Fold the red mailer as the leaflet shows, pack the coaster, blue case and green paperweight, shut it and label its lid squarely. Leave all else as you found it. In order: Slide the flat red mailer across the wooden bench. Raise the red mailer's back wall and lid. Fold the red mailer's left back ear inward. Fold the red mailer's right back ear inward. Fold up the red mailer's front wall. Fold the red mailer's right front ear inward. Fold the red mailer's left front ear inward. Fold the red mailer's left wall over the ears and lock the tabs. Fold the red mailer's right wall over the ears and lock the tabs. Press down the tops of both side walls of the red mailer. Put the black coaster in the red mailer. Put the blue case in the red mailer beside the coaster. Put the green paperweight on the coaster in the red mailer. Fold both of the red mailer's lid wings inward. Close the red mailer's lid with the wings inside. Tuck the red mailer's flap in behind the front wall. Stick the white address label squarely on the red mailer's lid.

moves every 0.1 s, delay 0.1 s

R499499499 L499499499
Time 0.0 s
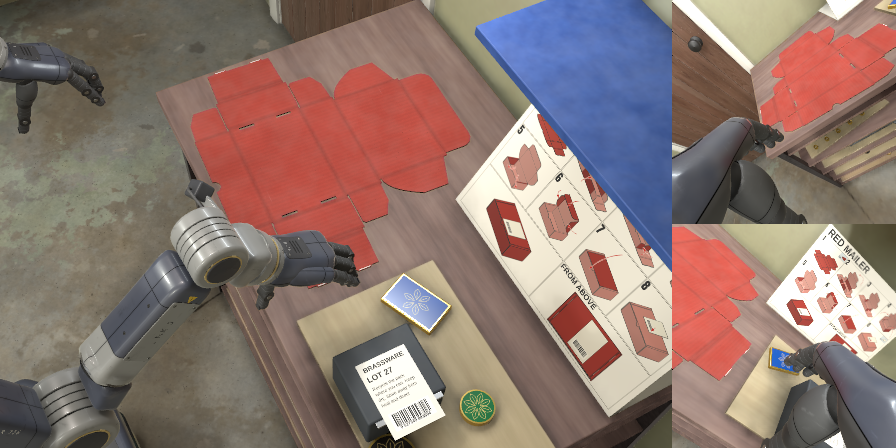C557 R490731383500600500587500550096t515488623i521606624m504606625r487607622l472604602e420731337 L397726453500600500413500450096t515512623i521394624m504394625r487393622l472396602e315723454

B502504499
B507514497
B515527493
B521538491
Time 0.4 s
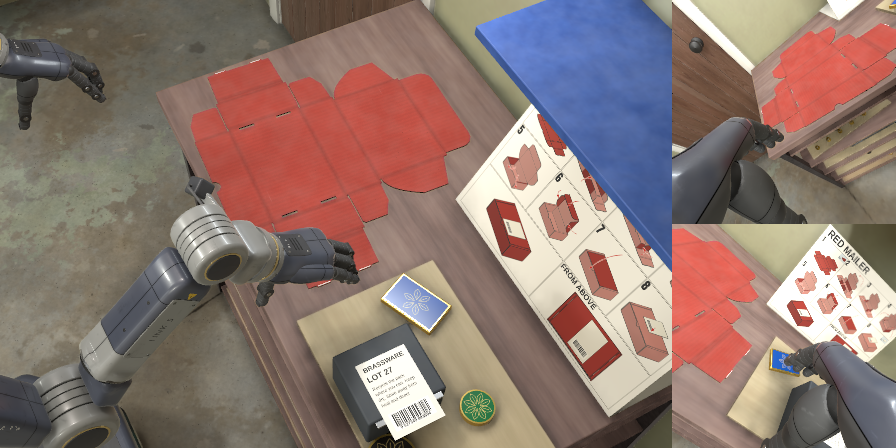C557 R490731387500600501587500549096t515488623i521606624m504606625r487607622l472604602e420731342 L398725458500600501413500451096t515512623i521394624m504394625r487393622l472396602e316723462

B525546489
R499500503 B527550488
B527549488
B524543490
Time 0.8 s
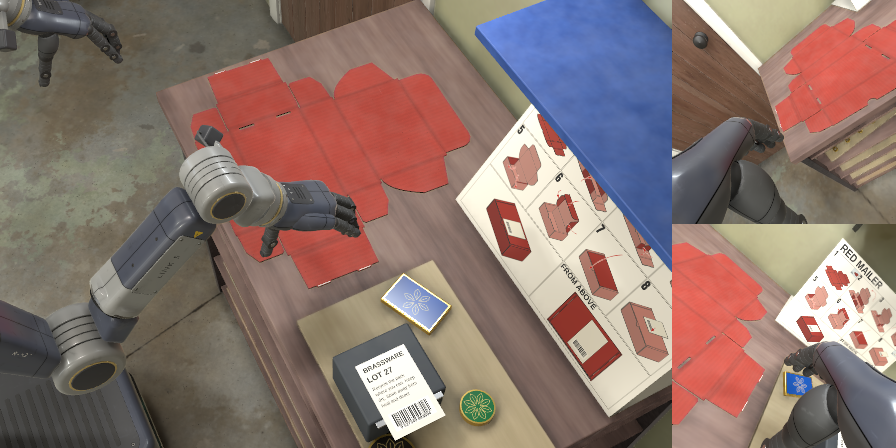C557 R490731408500600500589500546096t515488623i521606624m504606625r487607622l472604602e419731364 L402726482500600500411500454096t515512623i521394624m504394625r487393622l472396602e320723487

B519534492
B512522494
B505509497
hold
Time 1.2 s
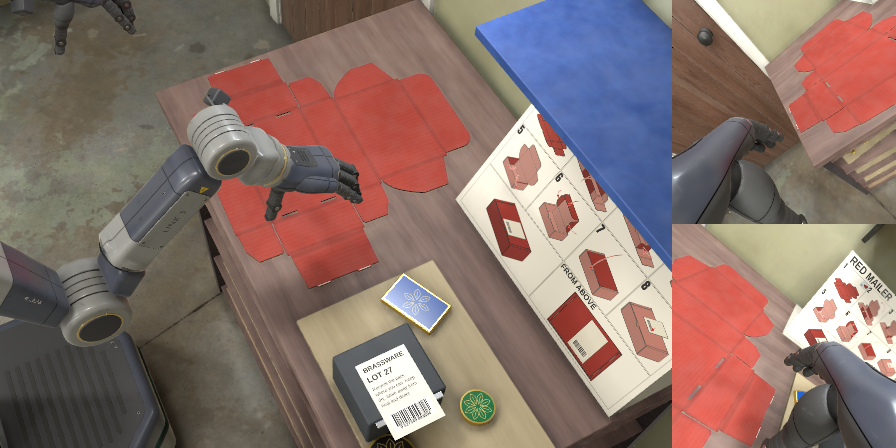C557 R491731418500600499590500544096t515488623i521606624m504606625r487607622l472604602e419731375 L404726493500600499410499456096t515512623i521394624m504394625r487393622l472396602e322723499

hold
L500500499
hold
hold
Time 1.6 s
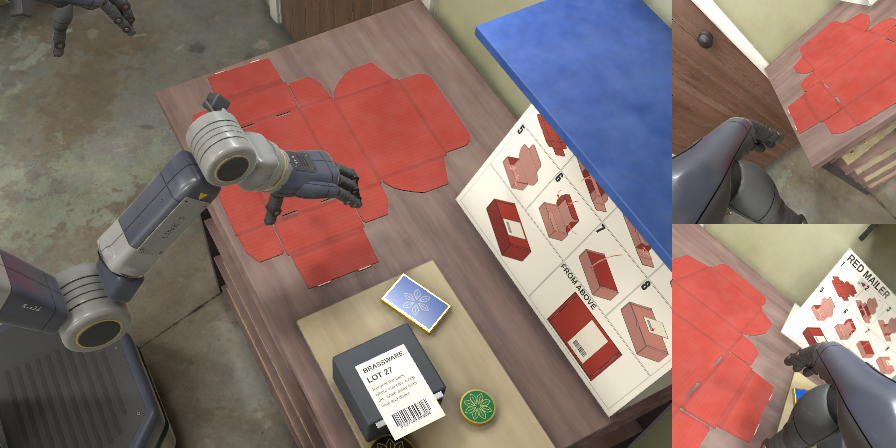C557 R491731416500600500590500544096t515488623i521606624m504606625r487607622l472604602e419731374 L404726492500600500410500456096t515512623i521394624m504394625r487393622l472396602e322723499

hold
hold
hold
hold
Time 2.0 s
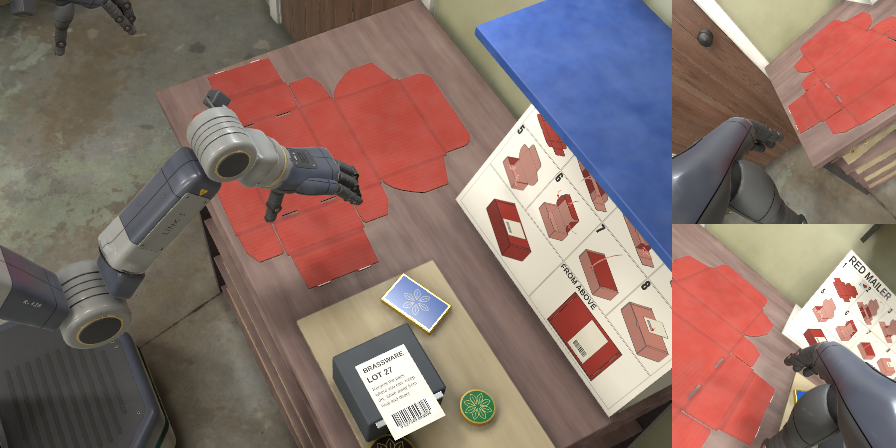C557 R491731417500600500590500544096t515488623i521606624m504606625r487607622l472604602e419731374 L404726492500600500410500456096t515512623i521394624m504394625r487393622l472396602e322723499

Li501500500r500507501l500501501
Li502500500m501500500r500533498l502518507
Lm502500500r502561474l505549500
Li502500500r502553453l507561474
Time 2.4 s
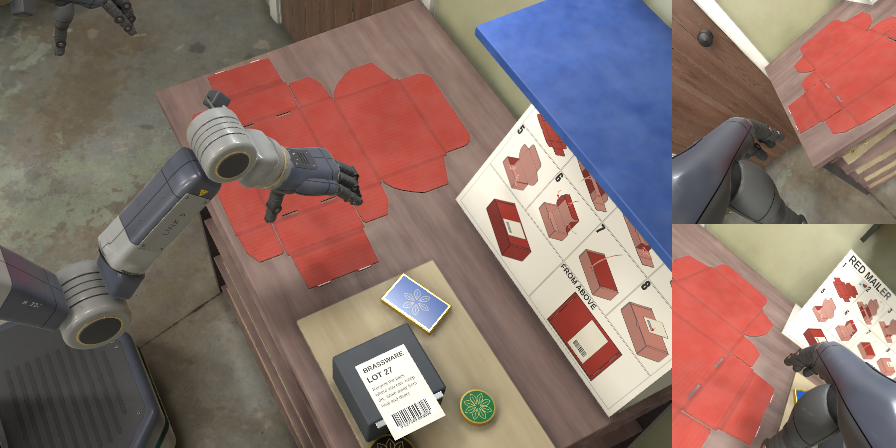C557 R491731417500600500590500544096t515488623i521606624m504606625r487607622l472604602e419731374 L404726492500600500410500456096t515512623i523395624m505394625r486433616l474420609e322723499

Lr504528453l505541452
Lr502506474l503514463
Lr500501492l500500482
Lr500499495l500499494
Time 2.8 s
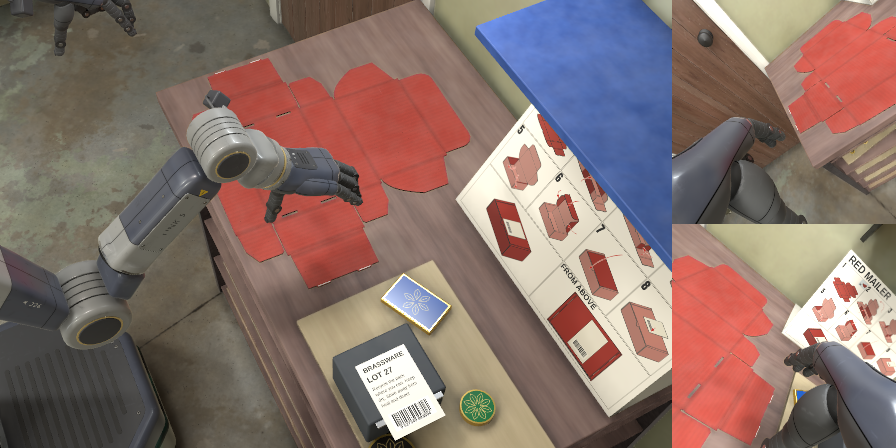C557 R491731417500600500590500544096t515488623i521606624m504606625r487607622l472604602e419731374 L404726492500600500410500456096t515512623i524395624m506394625r490461570l479462563e322723499

Rt504502501i500502499
Rt531521502i501510496m500507499r500502499 Lr500500498
Rt555551491i503526485m500518496r499512496l498504498 Lr500500499
Rt553577470i505533477m500531489r497520491l494509493
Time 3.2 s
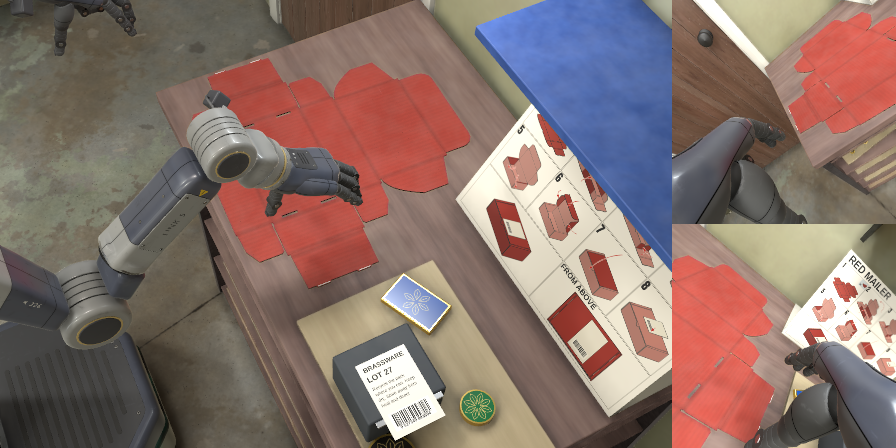C557 R491731417500600500590500544091t549509624i522616619m504615624r487611620l471605602e419731374 L404726492500600500410500456096t515512623i524395624m506394625r490460567l478461560e322723499

Rt517586455i504527478m500531485r496531480l491515487
Rt488565462i503517483m501522486l491515485
Rt480535479i501506493m501512490r498513489
Rt486514492i501502497m500508492r499506494
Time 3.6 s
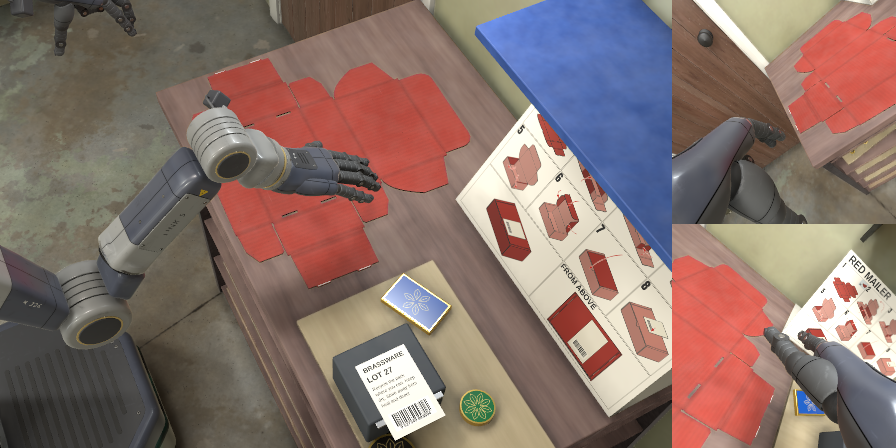C557 R491731417500600500590500544032t564598577i526643598m505648607r483641601l462619590e419731374 L404726492500600500410500456096t515512623i524395624m506394625r490460566l478461560e322723499

Rt491505498i500501499l498503496
R499500500t495503499i500501499m500503497
R500501503500499499500i500501499
R501504508499498497500i500501498e499502496
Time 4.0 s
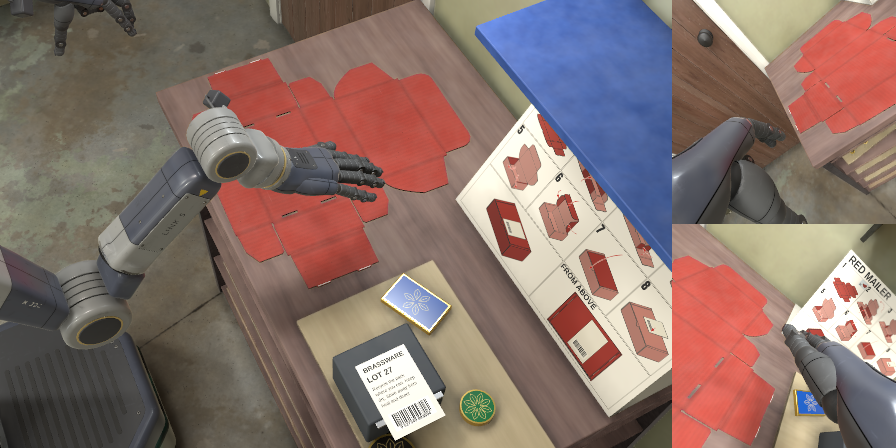C557 R491731417500600500589500545029t556604575i526642599m504653602r483645598l461620589e419731375 L404726492500600500410500456096t515512623i524395624m506394625r490460566l478461560e322723499

R501509514499497494500e497504492
R500513520499495492500t501500500i500501499e495505489
R497517527500493491500i500500499e494506488
R492521532501491490500t499500500i500501499e493507486
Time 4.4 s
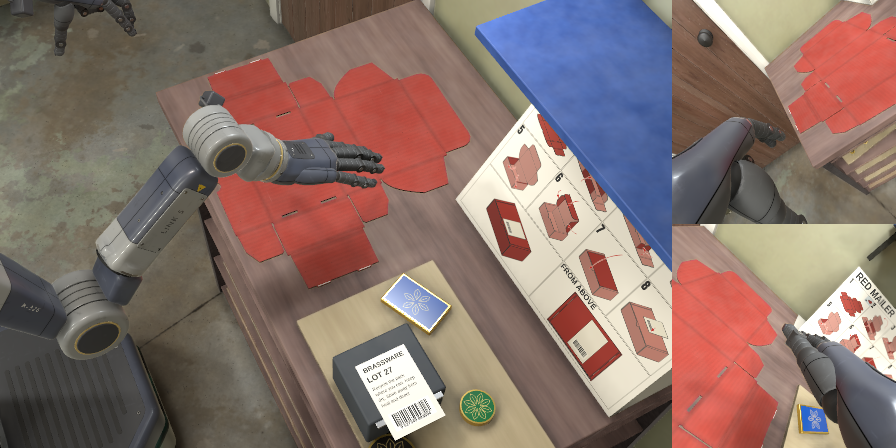C557 R492737426511599499585491551029t557604574i526642599m504653602r483645598l461620589e417733370 L404726492500600500410500456096t515512623i524395624m506394625r490460566l478461560e322723499

R486525537502490491500i500502498e492507485
R480527539503488492500e491506486
R473529540504487493500e490506486
R467529538506487494500e490506487
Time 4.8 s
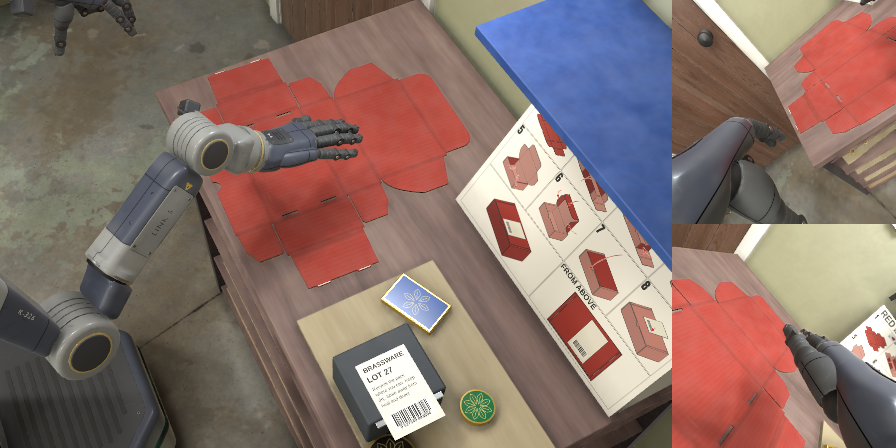C557 R484749444523597505573479565030t555604574i526644597m504653602r483645598l461620589e414736364 L404726492500600500410500456096t515512623i524395624m506394625r490460566l478461560e322723499

R464528534506487496500e490506488
R464525529506488498500e491504490
R467520524505490499500e493503493
R474514517504493500500e495502495
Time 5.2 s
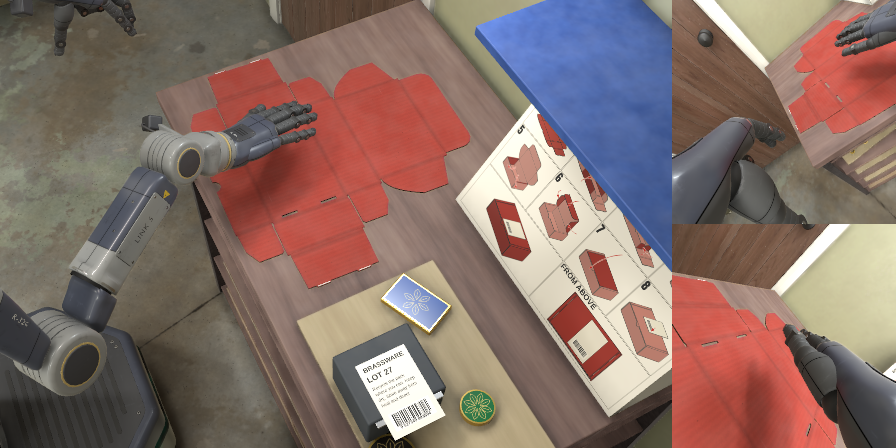C557 R469760458526595518559470575030t555604574i526644597m504653602r483645598l461620589e410738360 L404726492500600500410500456096t515512623i524395624m506394625r490460566l478461560e322723499

R483509509503495500500e497501496
R493503503
hold
hold
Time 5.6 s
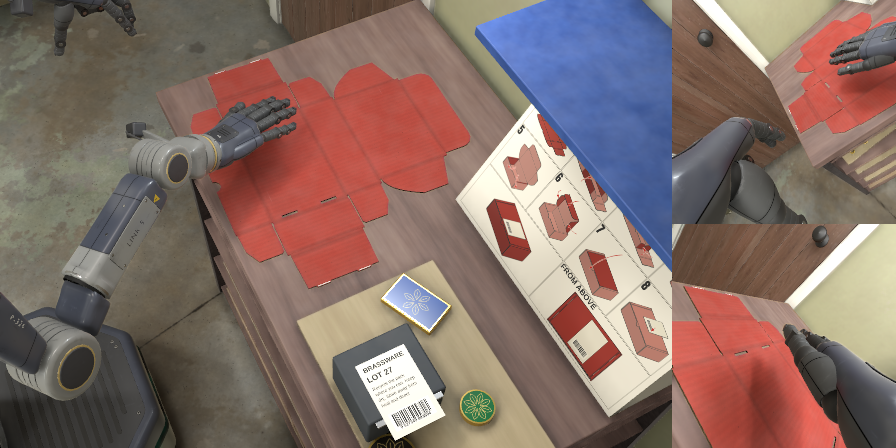C557 R464762461525595521556468577030t555604574i526644597m504653602r483645598l461620589e409738359 L404726492500600500410500456096t515512623i524395624m506394625r490460566l478461560e322723499

hold
hold
R499499499
R499498498
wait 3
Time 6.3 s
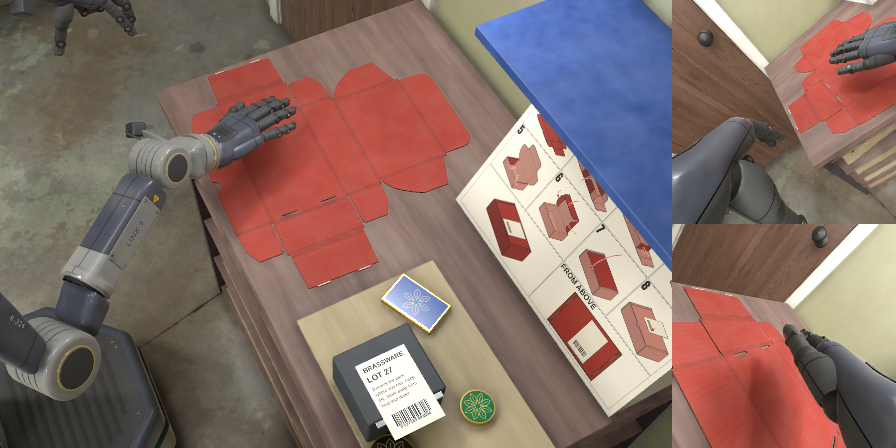C557 R464762461525595521556468577030t555604574i526644597m504653602r483645598l460620588e409738358 L404726492500600500410500456096t515512623i524395624m506394625r490460566l478461560e322723499

L501499500
L504499503500499499500
L509497508501498498500
Rl500502497 L515495514501498497500e511500504
L522493520501497496500e515500504
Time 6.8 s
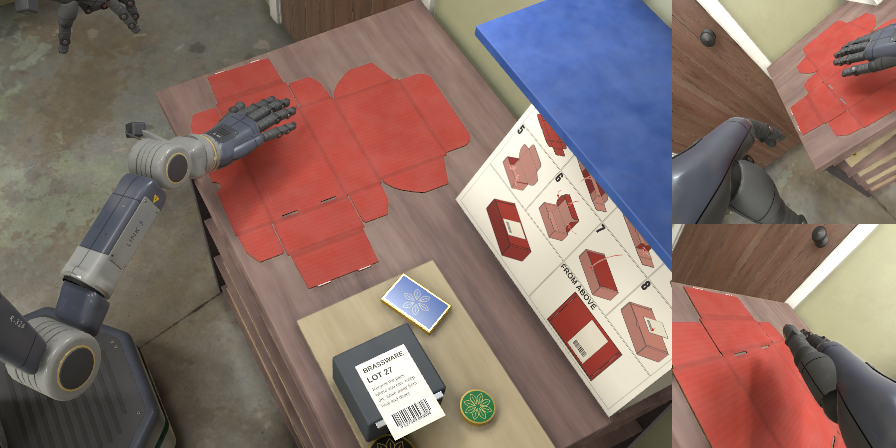C557 R464762461525595521556468577030t555604574i526644597m504653602r483645598l460621588e409738359 L407725495502600500411502454096t515512623i524395624m506394625r490460566l478461560e325723500

L527492524502496495500e518499505
L531490528502495493500e521498505
L535488531501495492500e525499504
L539486534501495492500e530498503
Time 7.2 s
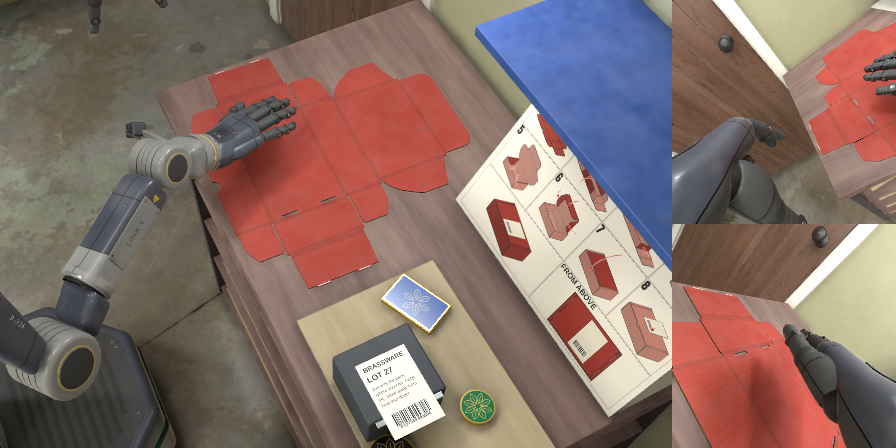C557 R464762461525595521556468577030t555604574i526644597m504653602r483645598l461620589e409738359 L420721507510599502415510449096t515512623i524395624m506394625r490460566l478461560e334722502

L542486535501494491500e533498501
L544486534500494491500e535498499
L545487533499494491500e537497496
L546490530498494491500e539497492
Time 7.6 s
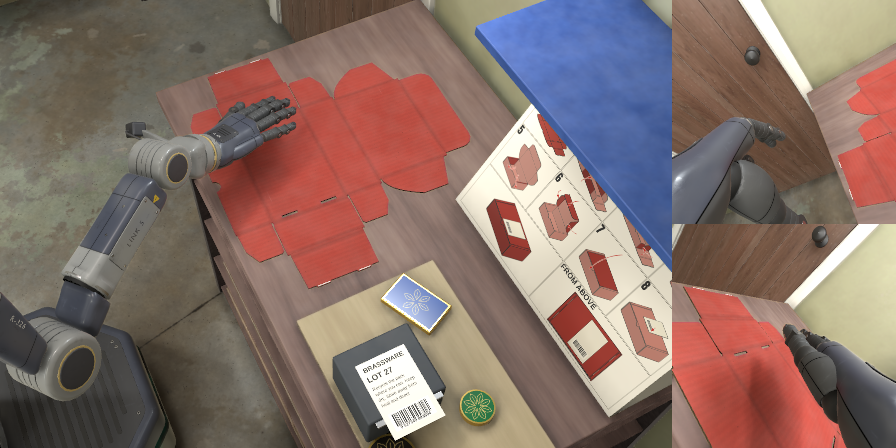C557 R464762461525595521556468577030t555604574i526644597m504653602r483645598l461620589e409738359 L440715523522598503421519442096t515512623i524395624m506394625r490460566l478461560e350720502

L547495525497495491500e539497488
L547502518495496492500e539497485
L546508511494497494500e539497482
L546514503494498495500e538497479
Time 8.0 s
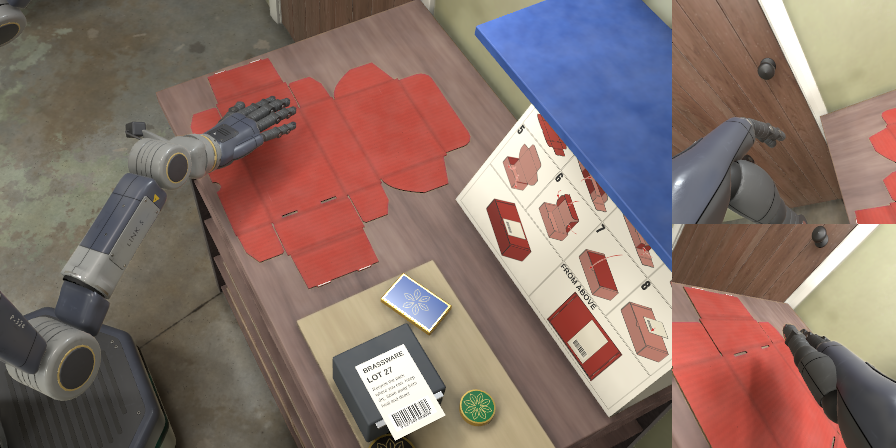C557 R464762461525595521556468577030t555604574i526644597m504653602r483645598l461620589e408738358 L461715533532595497428523435096t515512623i524395624m506394625r490460566l478461560e367718497

L544521494493499496500e535497476
L542526485493500498500e532496474
L539530477493501499500e529496473
L536533470492502500500e525496473
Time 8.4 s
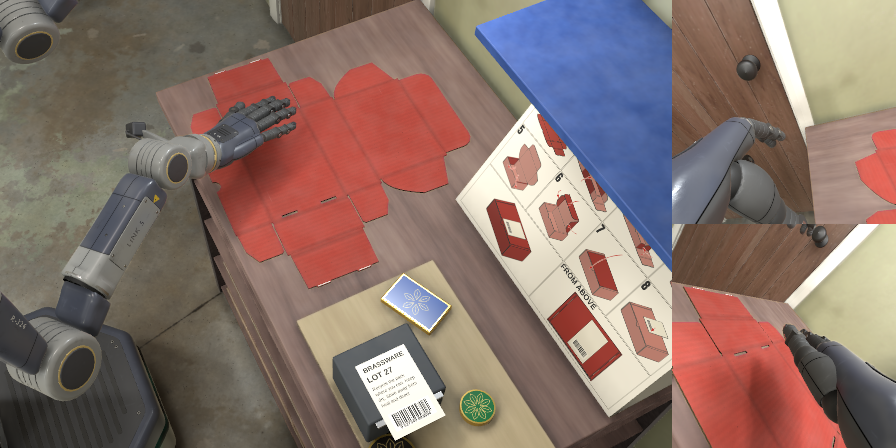C557 R464762461525595521556468577030t555604574i526644597m504653602r483645598l461620588e408738358 L481725529536592487428518432096t515512623i524395624m506394625r490460566l478461560e382717486

L531533465492503501500e522495474
L526531462494503501500e518496476
L521528462495504501500e514497479
L516524466495504502500e512496482
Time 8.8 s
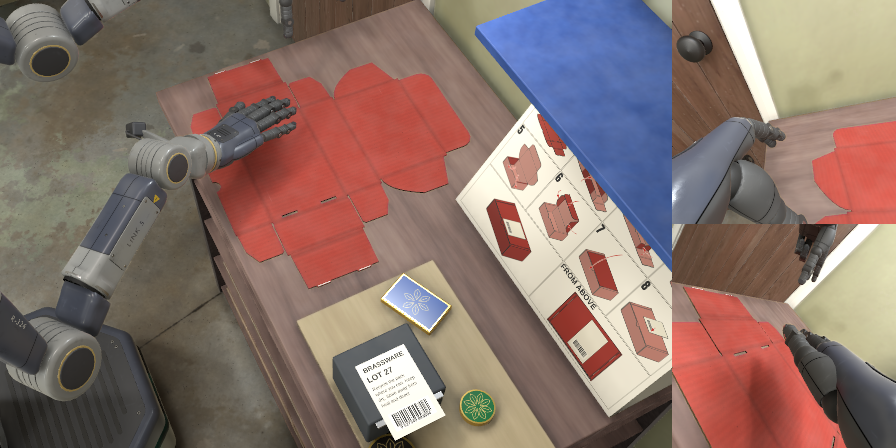C557 R464762461525595521556468577030t555604574i526644597m504653602r483645598l461621588e408738358 L494739514533591475425509434096t515512623i524395624m506394625r490460566l478461560e389715475

L512519472496503502500e510496486
L508513478497502501500e506497490
L504507487e503498494
L500502494
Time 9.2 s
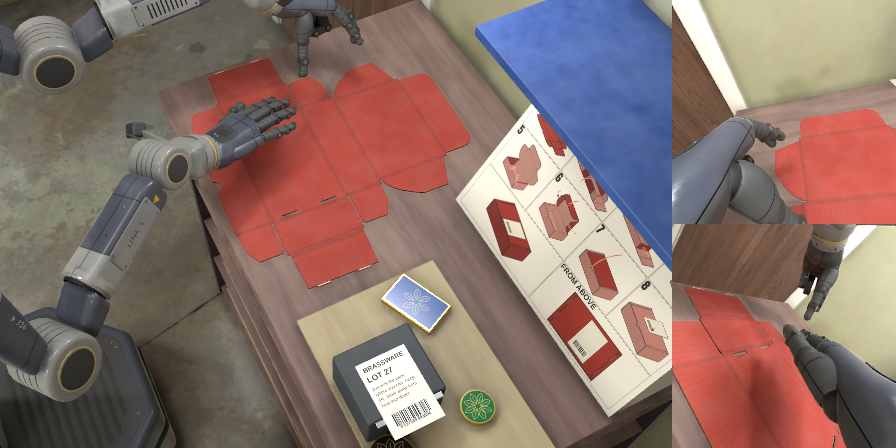C557 R464762461525595521556468576030t555604574i526644597m504653602r483645598l461621588e408738358 L499747502530590468422504437096t515512623i524395624m506394625r490460566l478461560e392714470

hold
hold
hold
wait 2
L498498500
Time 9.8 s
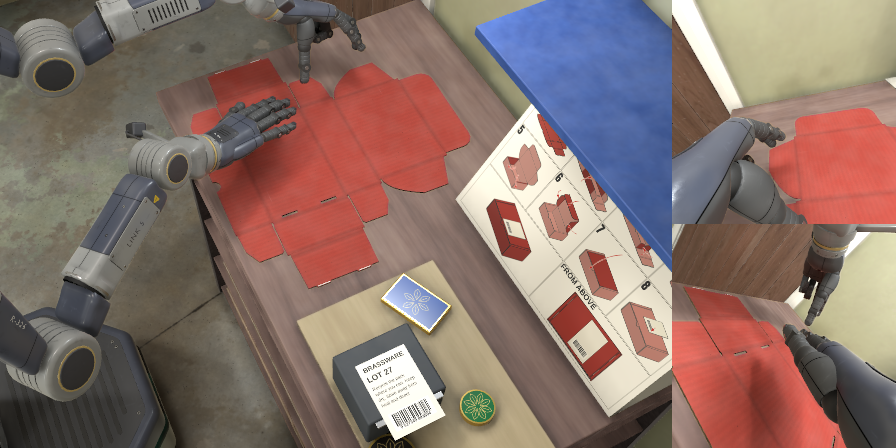C557 R464762461525595521556468577030t555604574i526644597m504653602r483645598l461621588e408738358 L499747501530590468422504437096t515512623i524395624m506394625r490460566l478461560e392715470

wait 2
Rl499502497 L499499499
hold
R499503500 L499500499
R500526500 L499513499
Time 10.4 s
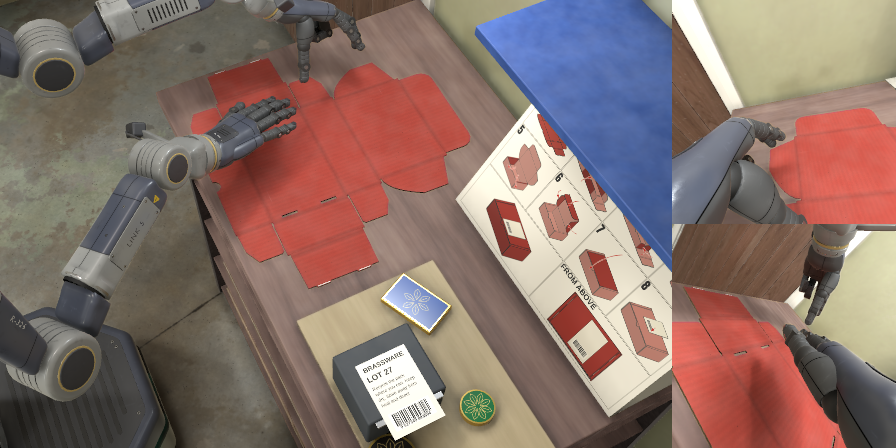C557 R464762461525595521556468576030t555604574i526644597m504653602r483645598l460621588e408738358 L499747502530590468422504437096t515512623i524395624m506394625r490460566l478461560e392715470

R500551500 L500529499
R500549499501500501500 L501537500499500500500
R500531499 L501536500
R499518499 L499530499
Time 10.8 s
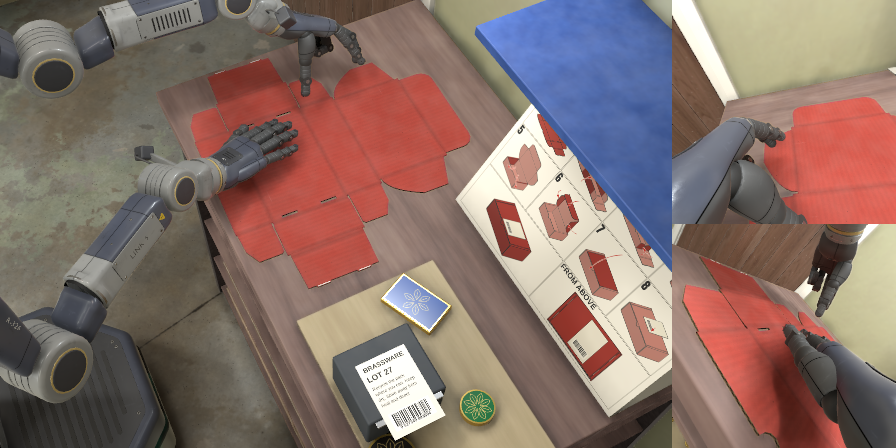C557 R465780461524595522556469576030t555604574i526644597m504653602r483645598l460621588e405739358 L500760501529590467422503437096t515512623i524395624m506394625r490460566l478461560e392715471

R498513499 L498523499
R499511499i500497503 L499515499
R498511499i501496503 L497512499
R487510495498499501500i501495505m500497504 L486512495
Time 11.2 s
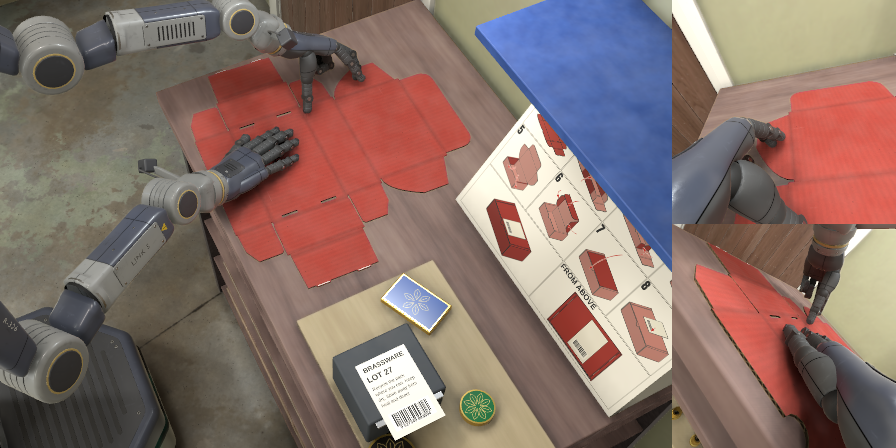C557 R465784461525594524556466576032t555604574i526645595m504656599r482646596l460621588e404740359 L500767502531589468422505437096t515512623i524395624m507395625r490460566l478461560e392714471

R474509490t499501500i501495505m501496505 L472511491499500502500m498498501
R467508487496498502500i502497502r500498502 L464510488499499502500m497498501
R467508487t501500500i503494505 L464510489t498500500m496498501
R469508488496498502500i503496502m502495506 L467510490499499503500t497500500
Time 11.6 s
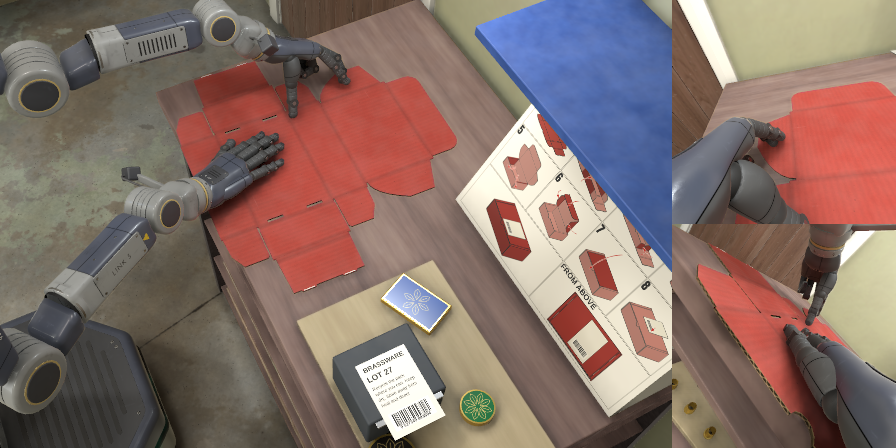C557 R455784457526593525554465576031t555604574i525646594m504656599r482646596l460621588e392742354 L489768499533589469423506436096t517512623i524395624m509394625r490460566l478461560e380727465

R472508489496498502500t502499500i503495503 L469510490499498503500m495498500
R473508490496498502500i502495505r500498503 L470510491t496500500
R474507490497498503500t501499501i502496505m502494507r500497504l500502498 L471510492498499503500m495498500
R476507490497497503500i502495506m502493508 L473510492498498502500m495498501
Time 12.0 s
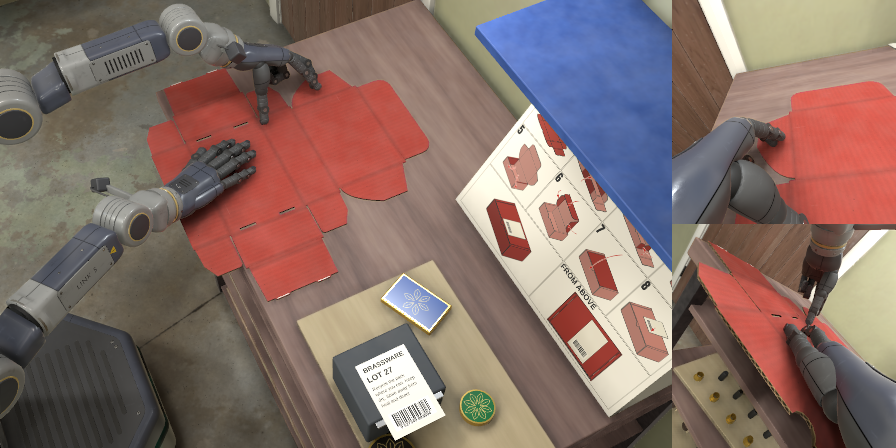C557 R444784453525593525553465577031t555604574i527645593m504656598r482646596l460621587e379742352 L477768495533589470425506435096t516512623i524395624m508394625r490460566l478461560e369735460

R479507491r500497503l500503496 L476509494498498502500t496501500m494498501
R485508494i501495506m501492509 L486496507493498497500
R492508497496499502500i501495507r500497504 L496482525485498491500m494499500
Rm501491510r500496504l499501498 L506482543482498487500t501500500m498500500
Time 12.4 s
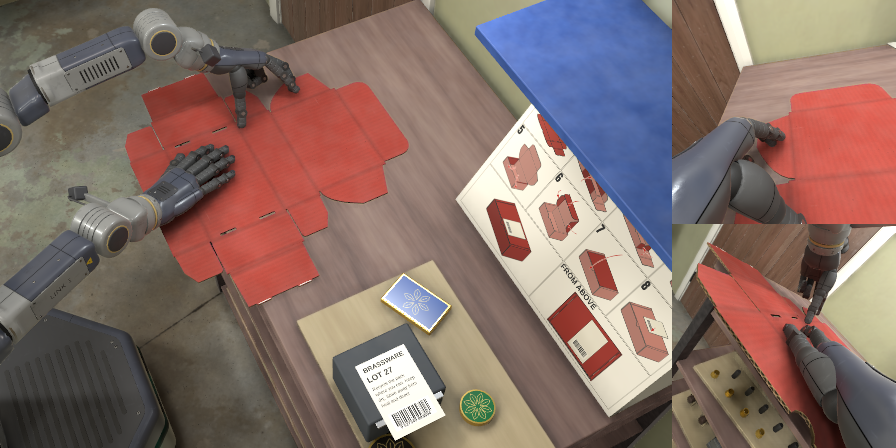C557 R438784451525593526551464578031t556604574i527645593m504656599r482646596l461623586e372742351 L470766496538585464427504432096t513513622i524395624m503392626r490460566l478461560e365737460

Ri501494507m501491510 L511493554482497486500t502500501m503501500
R497508498i501495506m502490510l499501499 L511501553484497487500m504501500
Ri501494506l500502498 L509503548487498488500t501500500
Ri501494506r501497504 L508504539489498490500
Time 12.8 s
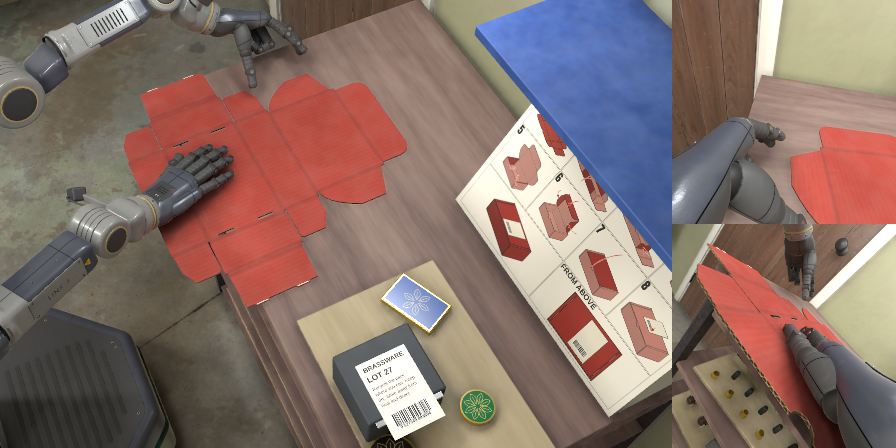C557 R438784451525593527551464578031t556604574i527645595m504654601r482644597l460622586e371741351 L475762518555564446430501429096t514512623i524395624m505393626r490460566l478461560e375728474

Ri501494507m502490510r501498503l500502498 L505502521494498494500
Rr501497503 L501500505
hold
Ri500494507r500498502
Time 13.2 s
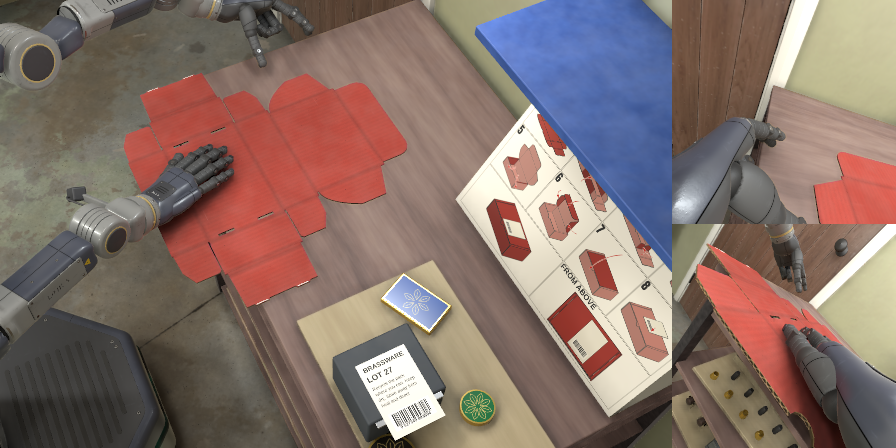C557 R438784451525593527551463578030t556604575i527644596m504654601r483644598l460624584e371741351 L477763526560555443431501428096t515512623i524395624m506393626r490460566l478461560e377724479

Rr500498503
Rm501490510
Rr500498502 L500501499
L500502499
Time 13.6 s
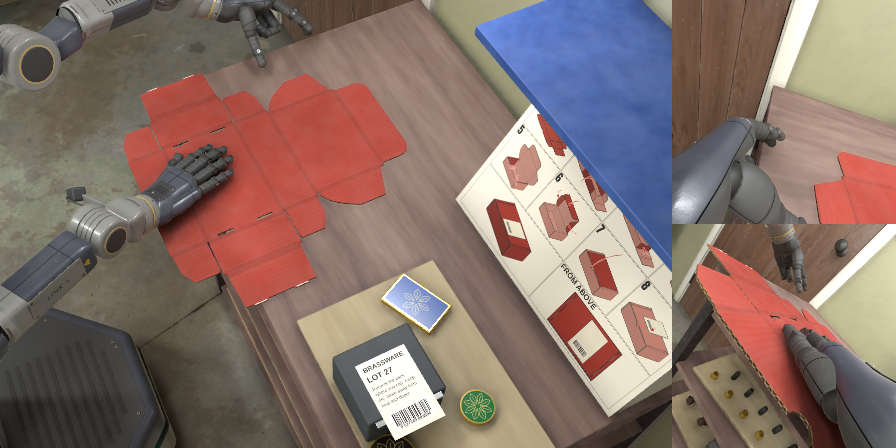C557 R438784451525593527550463578030t556604575i527644596m504654601r482644598l460624584e371741350 L477763526560556443431500428096t515512623i524395624m506393626r490460566l478461560e377724479

Rm502490511
hold
Rr501499501 L500499499
Rm502490510
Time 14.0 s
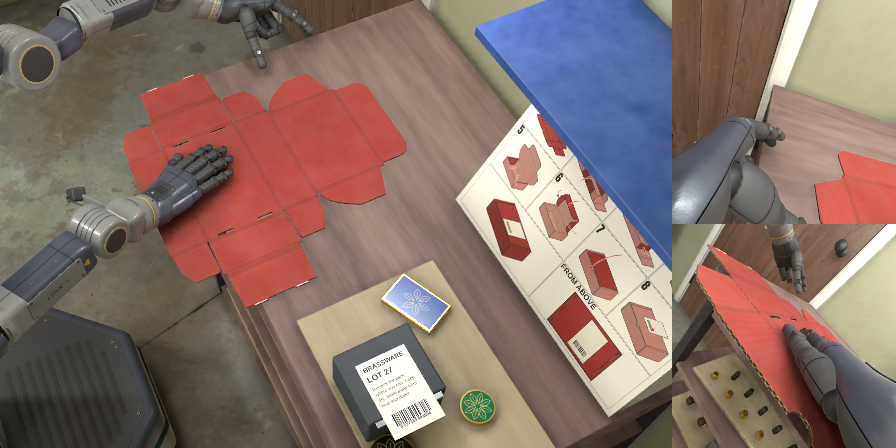C557 R438784451525593527550463578030t556604575i527644596m504654602r482644598l460624584e371741350 L477763526560556443431501427096t515512623i524395624m506393626r490460566l478461560e378724479

Rm502491509
R498509498495500502500 L500500499499500500500
R500507498498500496500m502490510 L502502497499500499500
R502506499502500490500e487498503 L504503496498500498500
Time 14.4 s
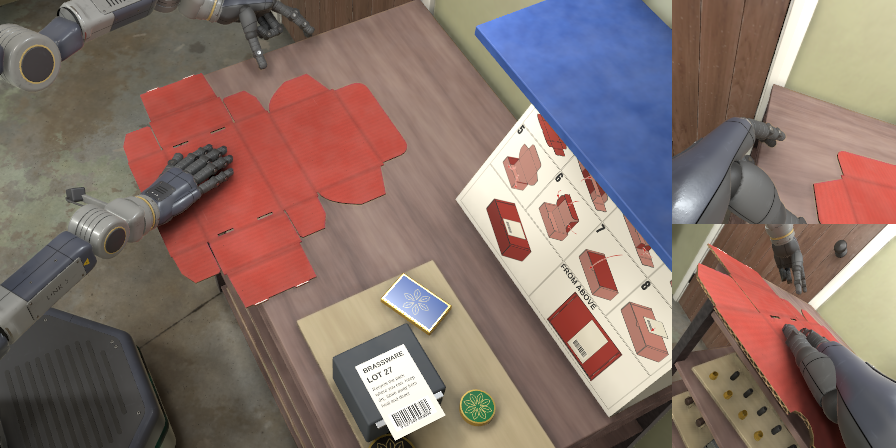C557 R438784451529591528549460578029t556604575i527643597m504652603r483643599l460624584e370741350 L478764525561555443431500428096t515512623i524395624m506393626r490460566l478461560e378724479

R504506500504500487500i500494506r500501499 L505503494498500498500
R504507500505500486500i500495505m501493506 L504502494498500498500
R504508500505500485500t499500500i499496503m501497503r499501499 L504502494498499498500
R504507501505500485500m500498501 L506503493498499498500
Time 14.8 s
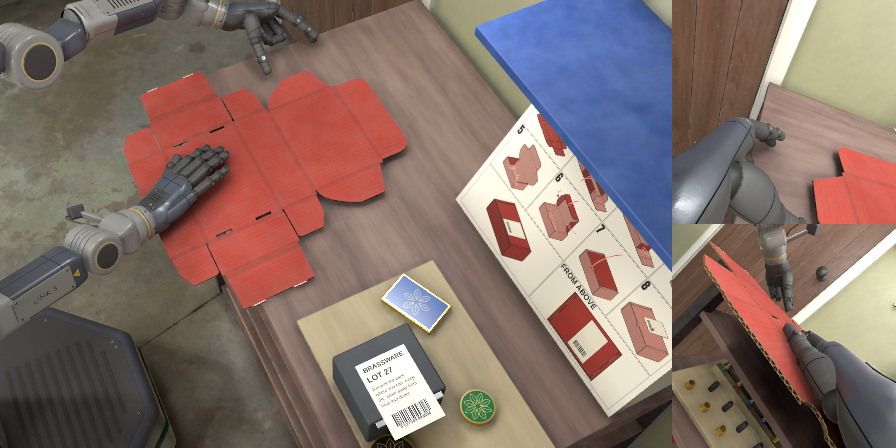C557 R441785452548579537538443573024t555605574i527640601m505647609r483644598l460624584e359739357 L480765523562551441431500427096t515512623i524395624m506393626r490460566l478461560e379723479

R503505501503500491500t500499501i499498501m500499501 L511502485
R501504500500500497500t501499501i500499500m501500500 L517501477
Rt500500501i500501500m501500500 L520501472
R500503498498501501500i500501500m500499501 L519501473
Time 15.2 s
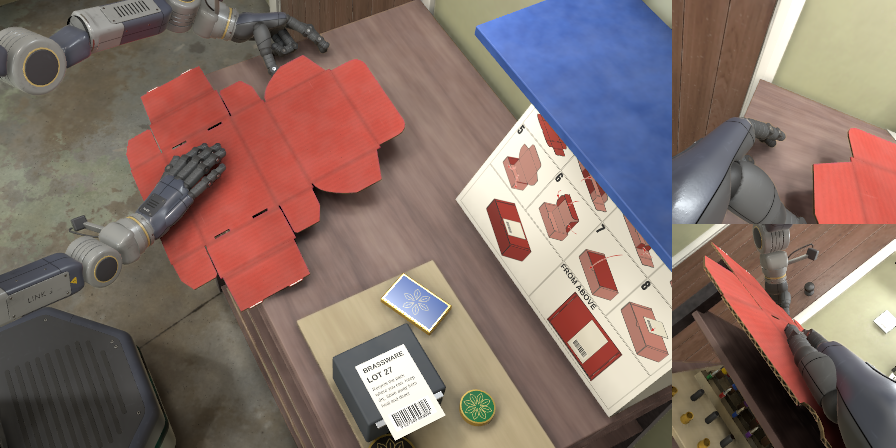C557 R441785453554574540533437570025t554605574i526640599m505648607r482644598l460624584e356737361 L487766515563550441432500427096t515512623i524395624m506393626r490460566l479461559e381723475

R498502497495500507500t502499501m501500500 L511500483499501499500
R497500496492500513500i501500500m501501499 L502499493498502498500t501500500l501500500
R497499495490501515500m501501499 L499498497497501497500
R496498496490501516500t503498501i502499500m501501499 L499498497497501497500
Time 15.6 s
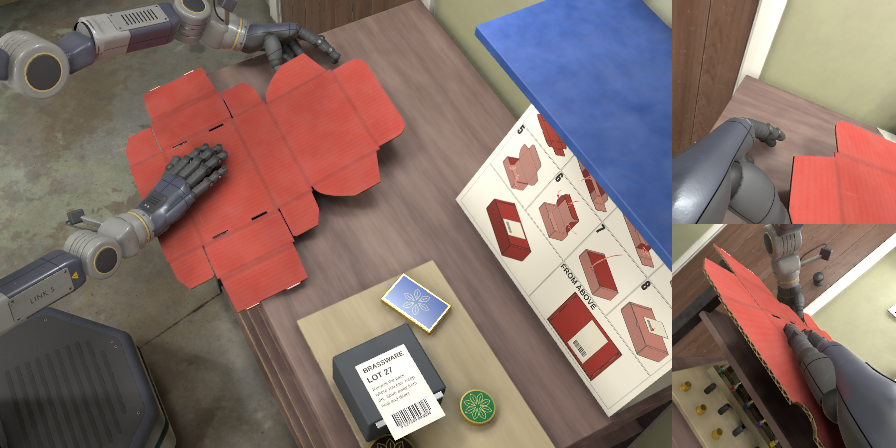C557 R439785452543584534542448575028t555604574i526643597m505652603r482644598l460624584e363740353 L490765510563547439430500428096t515512623i524395624m506393626r490460566l479461559e382722474

R495501497490500517500m501500500 L498498497498502498500
R495505498490500517500t501499501i501498502m500499501 L497496498497502498500
R496506498492500512500t499500500i501499502 L492486495494503495500l500500501
R497507498m500497504 L485475491492506492500
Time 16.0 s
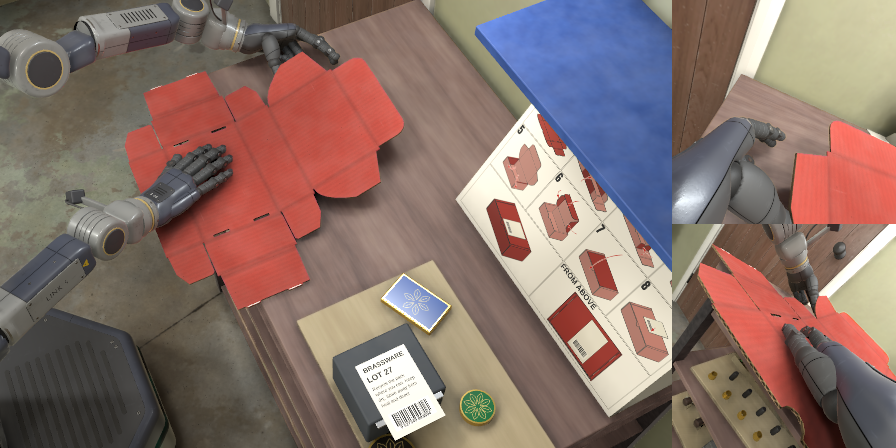C557 R437784451525593527550464578032t556604574i527646593m505656598r482646596l460624584e372742350 L488762509563541434428500431096t514510623i524395624m506393626r490460566l479461560e382723474

Ri501497504 L479472484495510495500t503503499
Rt499500501i501495506r501498503 L476474478499514499500
Rt501500501i501494507m500494507r501497504 L473481475504515503500t504505498
Ri501494507m500494507 L471488475507514506500t504507498
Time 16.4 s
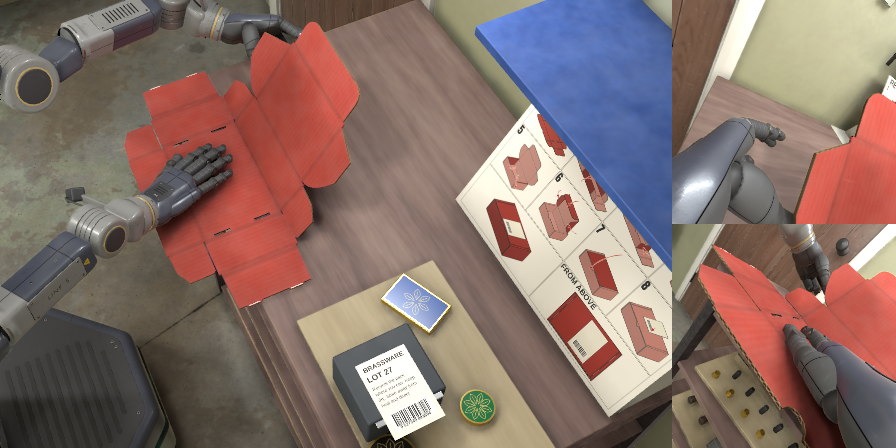C557 R437784451525593527551464578032t556604574i527646594m505656599r482646596l460624584e372742350 L477751500551538423416501445096t515508624i524395624m506393626r490460566l479461560e376729470

Rt500500501i501493508m500494507r501498502 L471494474510512507500t505506498l500500499
Rt501499501m500493508r501498502 L472500475513510507500t502503499
Ri501493508r501498503 L473504477515508505500t500501499
Ri501493508 L475507479516506503500
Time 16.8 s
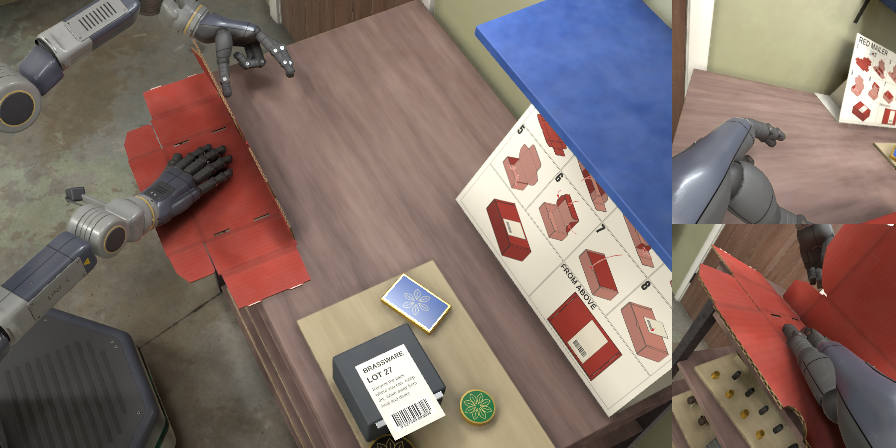C557 R437784451525593527551464578031t556604575i527645595m505655600r482645597l460624584e372742350 L464751490535557426409501459096t519509623i524395624m506393626r490460566l479461559e367735465

Ri501493508m500493508r501498502 L479509482515505502500t500501500
Ri501492508r501495505 L484509485514504501500t497501500
Rm500493508r501498501 L490507491509502500500t501502500
Rt499500500r500499500 L495505497t501502499
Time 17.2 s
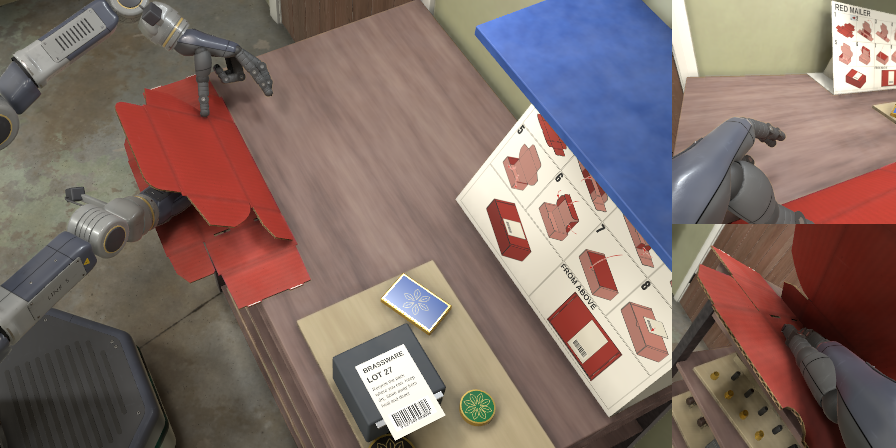C557 R437784451526593527550463578030t557603575i527643597m505653602r483643600l460624584e372742350 L457755484530572437407507464096t518507624i524395624m506393626r490460566l479461559e360738461

Rm500494506r500500499 L508498505498499501500
Rt499501499i500493507m500495505r500500498 L521489513495497502500t499504498
Rr501500498 L530488520494494502500t499502499
Rm499494506r501500497 L533493523496493502500
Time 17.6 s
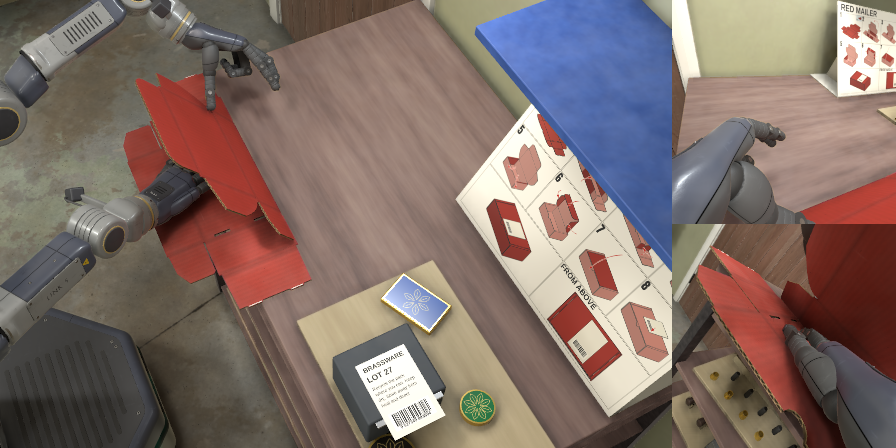C557 R437784451526593527550463578029t556604574i527643597m505653602r482643600l460624584e372742350 L465752489530569434408502461096t519510622i524395624m506393626r490460566l479461559e367735465

L533501525498494502500t497501500
Rr500500497 L530505527t495500500
Ri501493508r500502496 L510504538500501502500t499501501
R499508497r499501500 L485499550501504504500t499502501
